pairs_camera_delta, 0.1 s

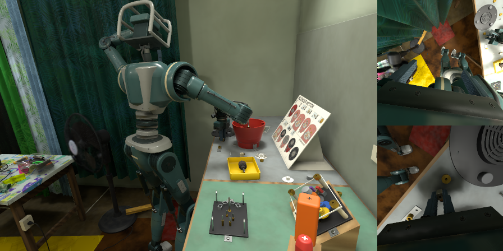R 214 82 1398, 8 95 31, 71 -27 65, 14. L -222 -422 1435, 8 95 30, 69 17 -70, 110. Base. Camera 541, -8 -95 -30

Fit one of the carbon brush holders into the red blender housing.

R: position x=-1 y=-12 z=-4 rotation rx=+0.2 ry=+1.9 rz=+0.6 grip=-3 | base forward=+0 left=+0 turn_left=+0.0
